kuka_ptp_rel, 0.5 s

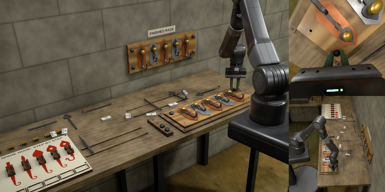R joints 32 51 96 0 33 19, 412 -298 836, 0 0 -100, 78 63 0, 21. Torso joints 501. Base. Camera -457 1108 1572, 69 -58 -43, -66 -75 -5

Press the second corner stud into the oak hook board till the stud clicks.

PTP_REL {A1 0.08, A2 -0.74, A3 -0.01, A4 0.01, A5 0.75, A6 -0.08}
GRIP(36.4)
